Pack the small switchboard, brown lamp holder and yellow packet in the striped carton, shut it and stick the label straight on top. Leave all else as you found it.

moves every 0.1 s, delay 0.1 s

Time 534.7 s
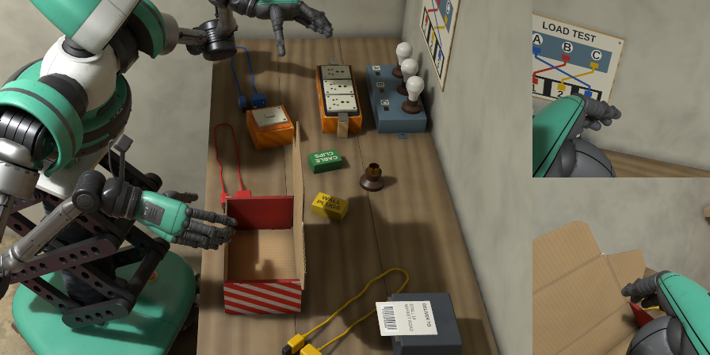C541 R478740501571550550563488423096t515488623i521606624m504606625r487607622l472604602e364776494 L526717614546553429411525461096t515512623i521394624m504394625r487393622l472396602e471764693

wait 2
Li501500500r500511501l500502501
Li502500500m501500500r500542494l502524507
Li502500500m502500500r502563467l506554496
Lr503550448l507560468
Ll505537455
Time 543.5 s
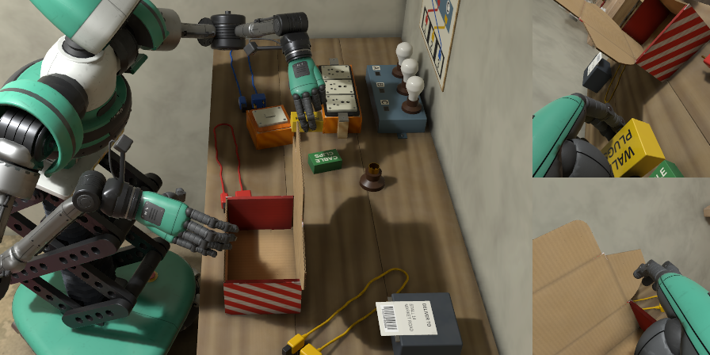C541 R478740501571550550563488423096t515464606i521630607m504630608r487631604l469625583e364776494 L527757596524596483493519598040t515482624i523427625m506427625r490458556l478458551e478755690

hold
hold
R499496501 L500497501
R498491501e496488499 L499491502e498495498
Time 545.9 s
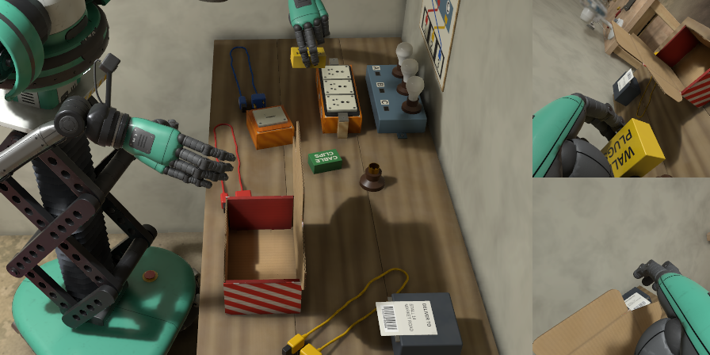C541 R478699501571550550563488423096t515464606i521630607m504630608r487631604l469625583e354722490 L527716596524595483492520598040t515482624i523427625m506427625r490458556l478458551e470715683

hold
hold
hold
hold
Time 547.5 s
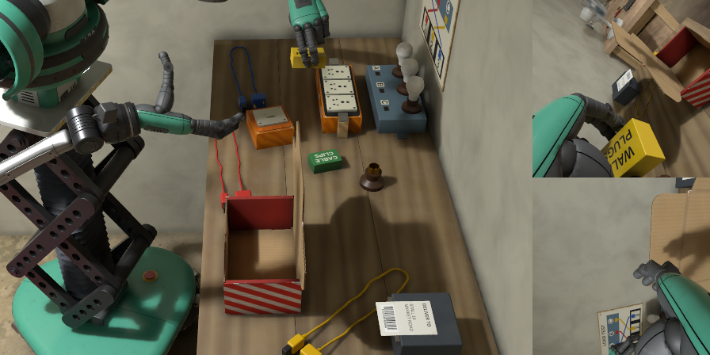C541 R478681522558451565577559476096t515464606i521630607m504630608r487631604l469625583e353723491 L527716597523596483492519598040t515482624i523427625m506427625r490458556l478458551e470716683

R502488483570493508500e498505504
R504498475572494509500e497505504
R506511468574495511500
R508525466574496512500
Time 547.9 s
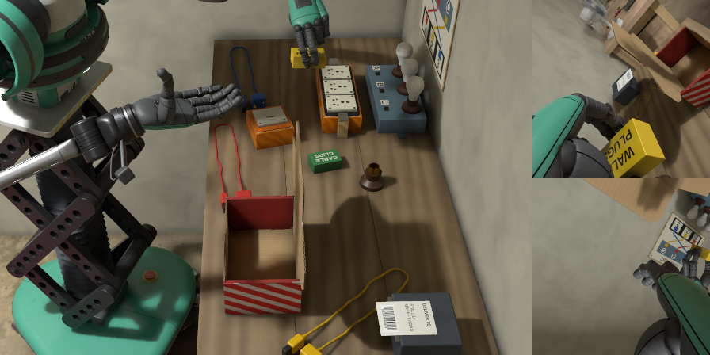C541 R479677511562422496569553549096t515464606i521630607m504630608r487631604l469625583e352725492 L527716597523596483492519598040t515482624i523427625m506427625r490458556l478458551e470716683

R508538468574498513500
R506550473572500514500
R503559480570502515500
R500565489566505515500e497501502
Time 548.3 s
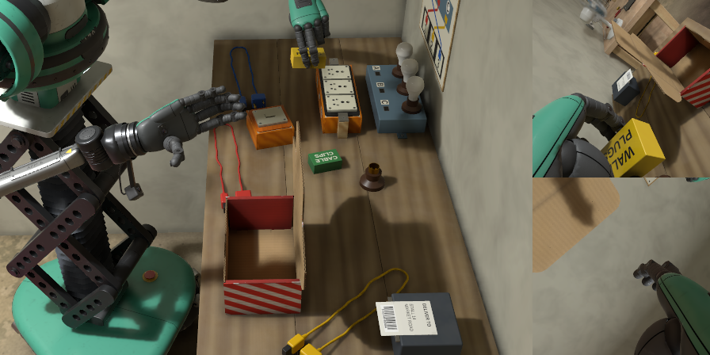C541 R482697495573477436563488577096t515464606i521630607m504630608r487631604l469625583e350727494 L527716597523596483492519598040t515482624i523427625m506427625r490458556l478458551e470716683

R496567498562507516500e497500501
R491565505557508516500e497501502
R488561511551509516500e497501502
R485554516544510515500e498500501
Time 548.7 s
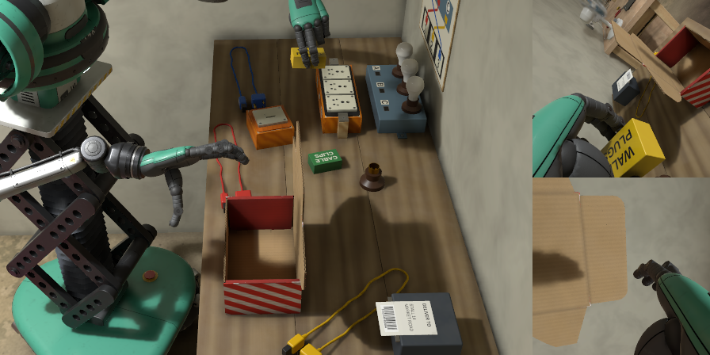C541 R480729495563552443577448538096t515464606i521630607m504630608r487631604l469625583e349728495 L527716597523596483492519598040t515482624i523427625m506427625r490458556l478458551e470716683

R484546518538510514500e498500501
R484538518532509513500e499500501
R486529516525508512500e499500500
R489522513518506509500
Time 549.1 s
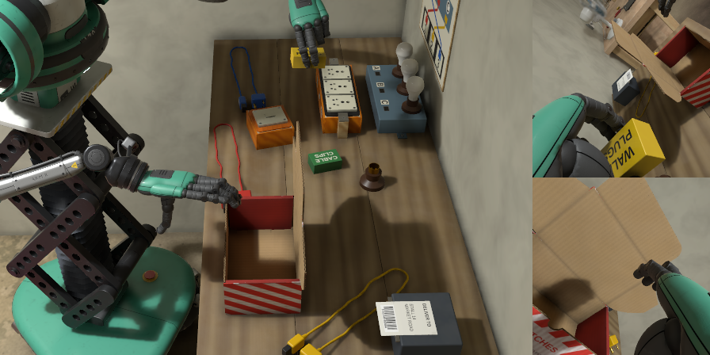C541 R473749504543586474589455499096t515464606i521630607m504630608r487631604l469625583e348728496 L527716597523596483492519598040t515482624i523427625m506427625r490458556l478458551e470716683

R492514509512504506500e500500500
R495507505506502503500
hold
hold
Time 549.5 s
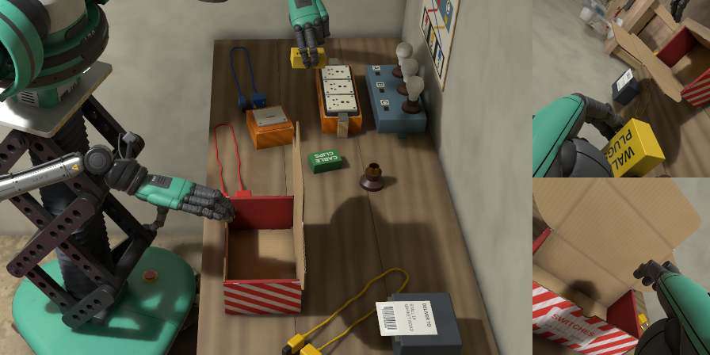C541 R470755508536592486592462488096t515464606i521630607m504630608r487631604l469625583e347729497 L527716597523596483492519598040t515482624i523427625m506427625r490458556l478458551e470716683

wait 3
R500498500
hold
hold
R500500500
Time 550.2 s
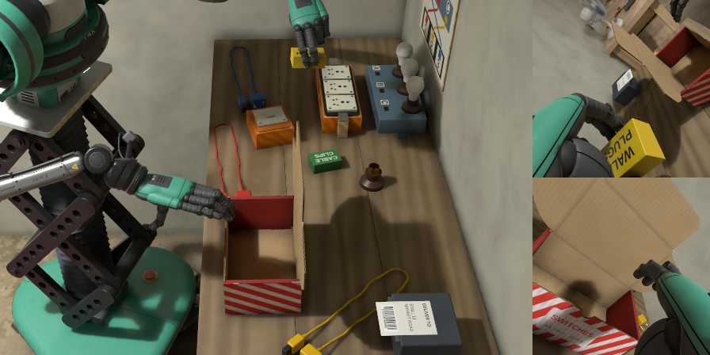C541 R470755508536592485592462488096t515464606i521630607m504630608r487631604l469625583e347728497 L527716597523596483492519598040t515482624i523427625m506427625r490458556l478458551e470716683

hold
R502500508500499501500t500500501i500499501r500498502l501498502
R508501527500497501500t500504504i500497502m500498501
R513502543500496501500t500503504i500496504m500496504r500497503l501498503
R514503549500495501500t500504503i500498501m500499501r500497503l501498503
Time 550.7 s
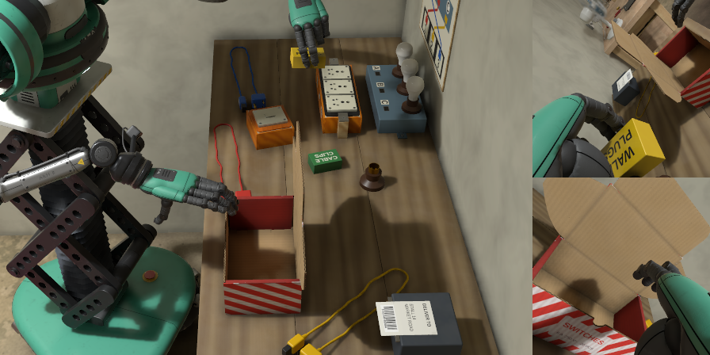C541 R472755515535593486593463490096t515466608i521628608m504629609r487629606l470623585e350731497 L527716596523596483492519598040t515482624i523427625m506427625r490458556l478458551e470716683

R514503549499494502500t500499499i500501500m500500501r500499501l500501499
R514502549499494502500t500502503i500496504m500495504r500496503l501497503
R514502549500495501500i500496504m500495504r500494504l501495505
R514503549500495501500t500504503i500494504m500495504
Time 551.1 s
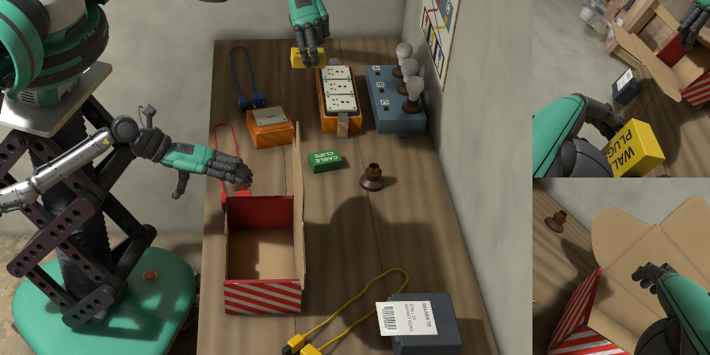C541 R478757537534593488594466498096t515468611i521625611m504625612r487625609l471620589e364742505 L527716597523596483492519598040t515482624i523427625m506427625r490458556l478458551e470716683

R514503549500494501500t500503502i500494504m500495504r500495504l500498502
R514503549500494501500t500503501
R514503549500495501500t500502501i500496503m500496503r500497502l500499500
R514502549499495501500t500502501e531508527
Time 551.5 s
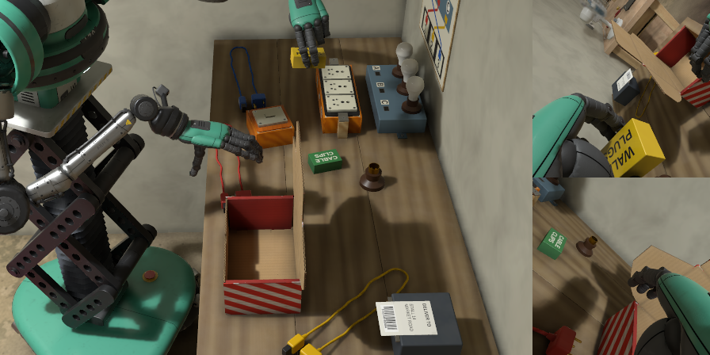C541 R485758559533594490594468506096t515472613i521619616m504620617r487619614l472615594e377750516 L527716597523596483492519598040t515482624i523427625m506427625r490458556l478458551e470716683

R514502549499495501500i500498502m500498502r500498501
R514503549500495501500t500502501i500499501r500499501
R514503549500494501500t500503502i500499501m500498501r500499501l499502498e530500524
R514503548500494501500t500504503i500497501e534494517
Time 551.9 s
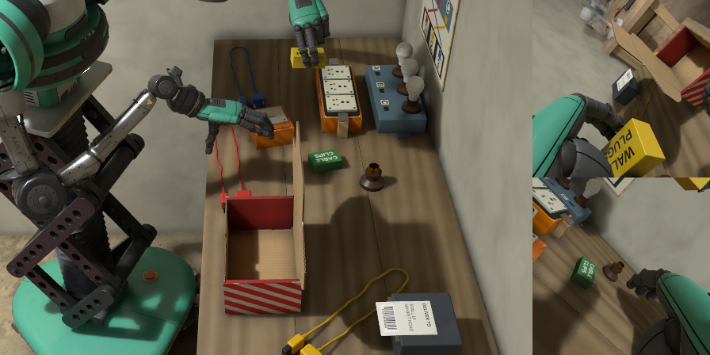C541 R491760580531595492594470513096t515475615i521617618m504617619r488617615l473611597e390754529 L527716597523596483492519598040t515482624i523427625m506427625r490458556l478458551e470716683

R515503548500495501500t500507503i500495502m500497501e532493521
R515503548500495501500t500501501i500501500m501500500e527494528
R514503549499494501500i500502499m500501500
R513503550499494501500e526490529
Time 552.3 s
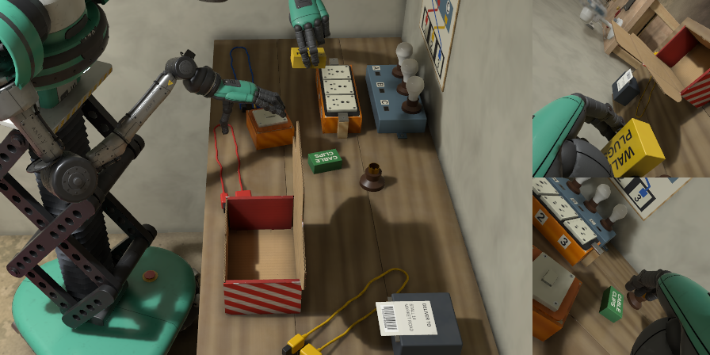C541 R498761601530595493594472521096t515479618i521615619m504616620r488617615l473611598e403751539 L527716596523596483492519598040t515482624i523427625m506427625r490458556l478458551e470716683

R514502549500495501500e533482520
R515503548500495501500e539474514
R512503540500495501500e534474512
R506501521e517486507
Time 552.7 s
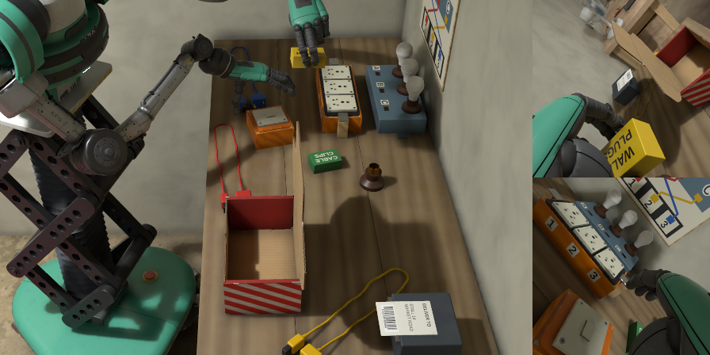C541 R503762620529596493592474528096t515478618i521616618m504617620r488617615l473611598e418744549 L527716597523596483492519598040t515482624i523427625m506427625r490458556l478458551e470716683

R501500505e504496501
hold
hold
hold
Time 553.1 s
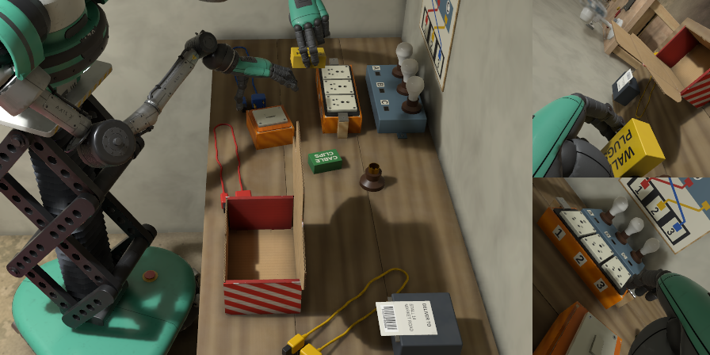C541 R505763626528596494592475531096t515478618i521616618m504617620r488617615l473611598e422740551 L527716597523596483492519598040t515482624i523427625m506427625r490458556l478458551e470716683

hold
R501500500
hold
R500500500
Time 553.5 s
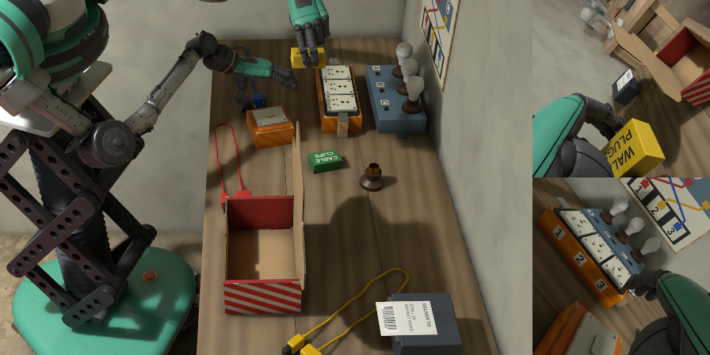C541 R505763626528596494592475531096t515478618i521616618m504617620r488617615l473611598e422740551 L527716597523596483492519598040t515482624i523427625m506427625r490458556l478458551e470716683

hold
hold
R501515498500501500500t500501500m500498501r500499501l499497502e504497495
R503531497500502500500t500507504i500494504m500492504r500493504l500491506e507494490
R503535496500502500500t500512506i500489507m500487506r500488506l500488507e509492490
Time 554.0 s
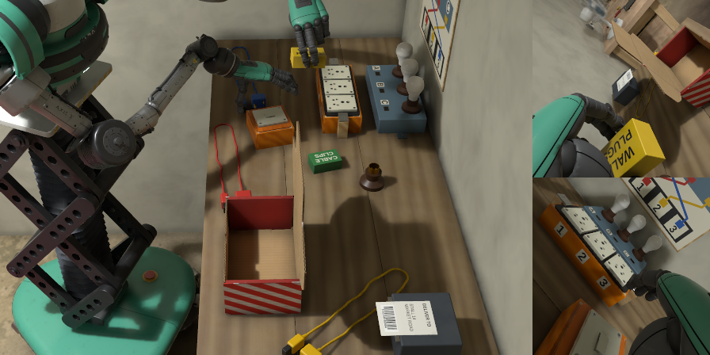C541 R505767625528596494592475530096t515479618i521615618m504615620r488616616l472607600e422739550 L527716597523596483492519598040t515482624i523427625m506427625r490458556l478458551e470716683

R501531498t500505503i500495503m500495503r500495503l500495503e509491492
R499529499t500505502i500494503m500496502r500497502l499496502e509490494
R499526500t500505502i500496502m500496501r500497501l499495502e505494498
R500516500r500496501l500497502e502499500
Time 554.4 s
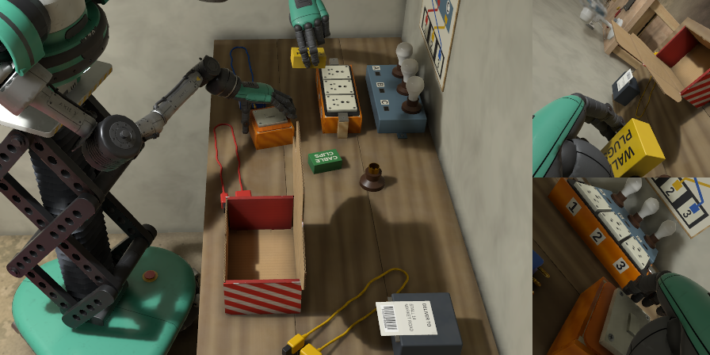C541 R506781625529596494592474528096t515487623i521608623m504606625r488608621l472597606e426736546 L527716597523596483492519598040t515482624i523427625m506427625r490458556l478458551e470716683

Rt501499500i500499501m500495500r500496500e500501501
R499505499m500501500r500495500
Rt500509502i501491503m500499500r500499500l500505498
Rr500499500l500506497
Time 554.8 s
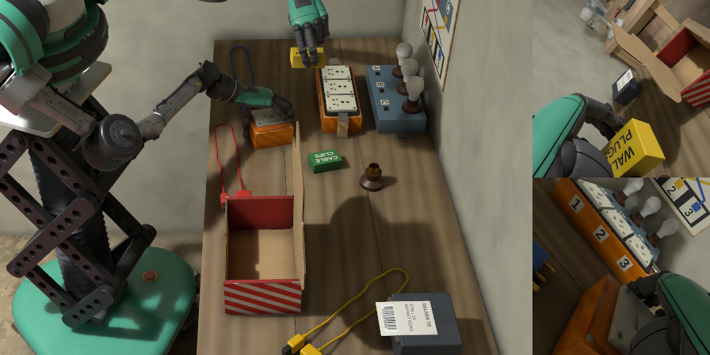C541 R506782625530595495592473528096t515486623i520611622m504603625r488603621l472594607e427735546 L527716596523596483492519598040t515482624i523427625m506427625r490458556l478458551e470716683

Rl500505498
Rt498507502r500498501
Rt498508502i501490504m500498500r500497501
Rt499509502i501489504
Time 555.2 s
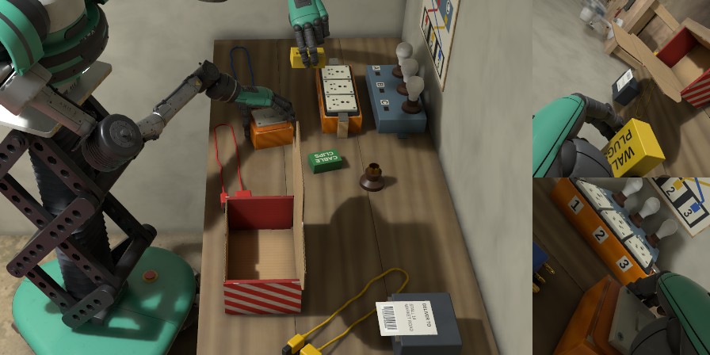C541 R506782625530595495592472528096t514490624i520610622m504603625r488604621l472600605e427735546 L527716597523596483492519598040t515482624i523427625m506427625r490458556l478458551e470716683

Rt500511503r500498500
Rt500506502i502492503l500501500
hold
R500502499 L498499500500499500500
R500488499e506493497 L488495501501493499500
R500472497e513483491 L477490502501487499500
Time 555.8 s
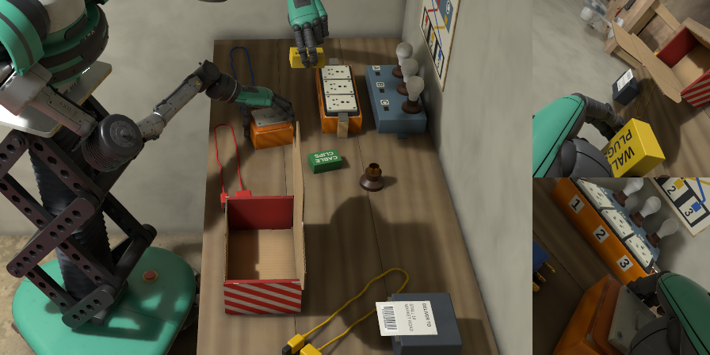C541 R506782625530595495592473528096t514490624i520610622m504603625r488604621l472599605e427735546 L527716596523596483492519598040t515482624i523427625m506427625r490458556l478458551e470716683

R498462489500501501500e512482483 L469487502501485499500
R495462478500503500500t501510502i499494501m500496500r500498501l500499501e505488476 L468487501501485500500
R492472463500504500500t501508502i499496501m500496500e497495466 L469487501501485500500t499488498m501504499r500499500
R491481453500505500500t501495499i500502500m500499500e490498460 L472488501501486500500
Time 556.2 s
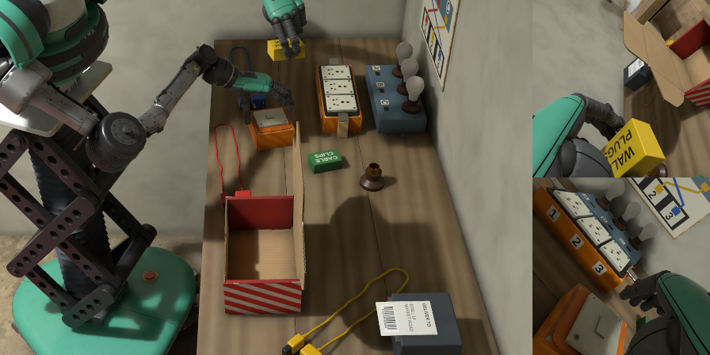C541 R504767618529595494593473526085t515499626i521599626m504600625r488601622l472598606e430729539 L514711598528596491469518593040t515482624i523427625m506427625r490458556l478458551e468715689

R494491467t500497498i500497499m500496500r500496500l500498501e491500473 L484493500501492500500
R498497488500501500500t500497498i500497499m500495500e497500491
Rt500501499l500498501
Rt500503500i500496500m500495500r500497500l500496502 Lt502488498m499505499
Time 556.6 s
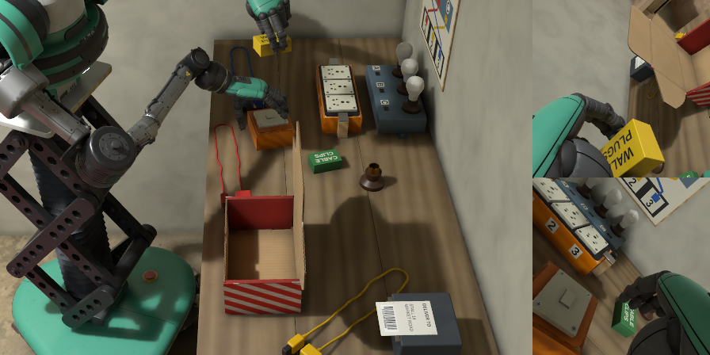C541 R502764607529596493594473522083t515497625i521596625m504595625r488597622l472596607e427729527 L508708598529596495460517590040t513482624i523427625m507426625r490457556l478458551e468713690

Rt500505500i500494500m500495500r500496500
Rm500495500l500496502
Rt500504500i500495500m500495500r500496500l500497501
Rt500504500i500495500m500495500r500496500l500496501
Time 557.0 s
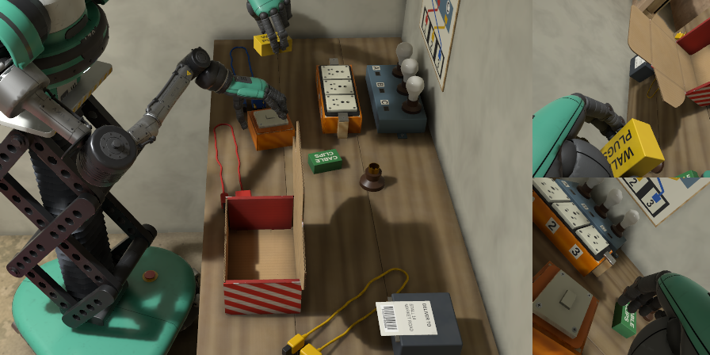C541 R502764607529596493594473522073t515502625i521590625m504589625r488593622l472591608e427729528 L508708598529596494460517590040t514482624i523427625m506426625r490457556l478458551e468713690

Rt500504500i500495500m500495500r500496500l500496500
Rt500504500i500495500m500495500r500496500l500498500
Rt500504500i500495500m500495500r500496500l500501499
Rt500504500i500495500m500495500r500496500 Lt503488498
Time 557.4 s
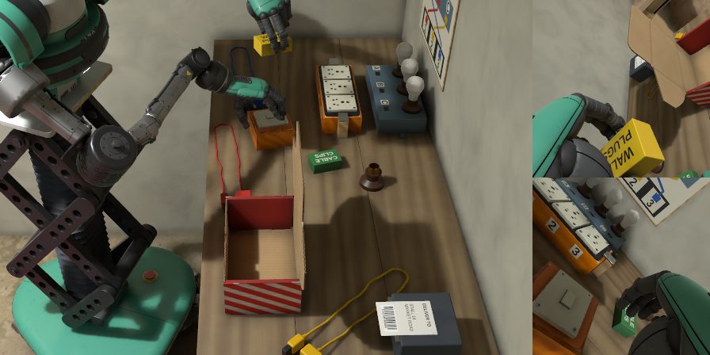C541 R502764607529596493594473522062t515506625i521584625m504583625r488588622l473583611e427729528 L508708598529596494460517590040t514482624i523427625m506426625r490457556l478458551e468713690

Rt500504500i500495500m500495500r500496500l499503498
Rt500504500i500495500m500495500r500495500l499503498
Rt500504500i500495500m500495500r500495500l499508498
Rt500504500i500495500m500495500r500495500
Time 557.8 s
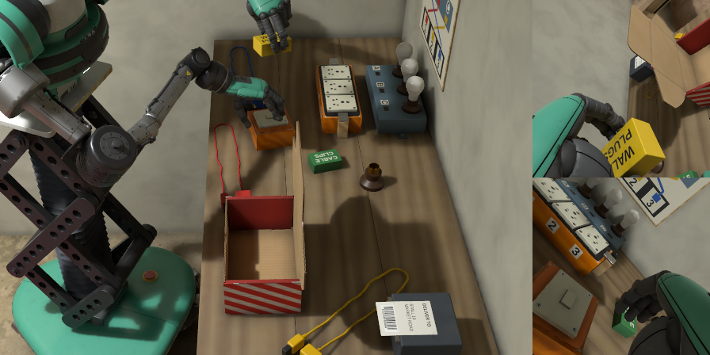C541 R502764607529596493594473522051t515511625i521578625m504576625r488582622l474583611e427729528 L508708598529596494460517590040t516482624i523427625m506426625r490457556l478458551e468713690

Rt500505500i500495500m500495500r500495500
Rt500505500i500495500m500495500r500495500
Rt500505500i500495500m500495500r500495500
Rt500505500i500495500m500495500r500494500
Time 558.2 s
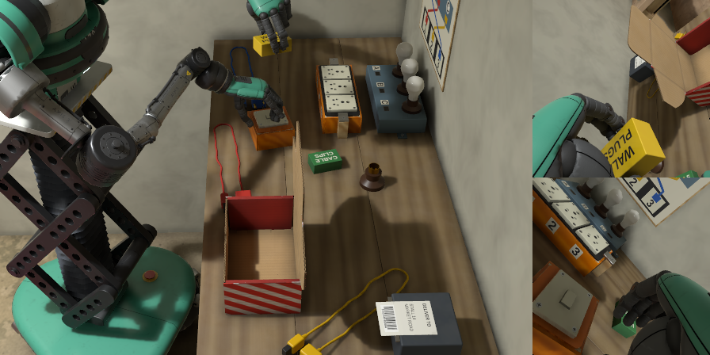C541 R502764607529596493594473522039t515517625i521571625m504570625r488576622l473590609e427729528 L508708598529596494460517590040t516482624i523427625m506426625r490457556l478458551e468713690

Rt500504500i500495500m500495500r500494500
Rt500504500i500495500m500495500r500494500 Lt500488498
Rt500504500i500495500m500495500r500494500
Rt500505500i500495500m500495500r500494500
